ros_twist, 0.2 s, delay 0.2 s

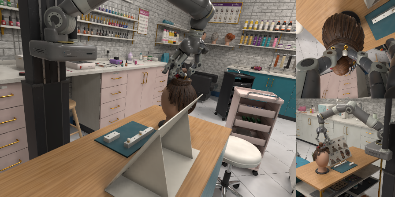R 660 257 324, -14 17 -98, -61 -79 -5, 10, tips 0 -19 175, 30 94 177, 0 14 178, -30 98 175. Base. Camera 963 -597 454, -48 82 -30, 84 53 11

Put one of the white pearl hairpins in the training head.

twist: {linear: {x: -0.002, y: -0.001, z: -0.004}, angular: {x: 0.00, y: 0.00, z: 0.00}}
gripper: {position: 0.000}
thumb: {thumb_x: 0.000, thumb_y: 0.000, thumb_z: 0.000}
index: {index_x: 0.000, index_y: 0.000, index_z: 0.000}
middle: {middle_x: 0.000, middle_y: 0.000, middle_z: 0.000}
ring: {ring_x: 0.000, ring_y: 0.000, ring_z: 0.000}
cmd_vel: {linear: {x: 0.000, y: 0.000}, angular: {z: 0.00}}
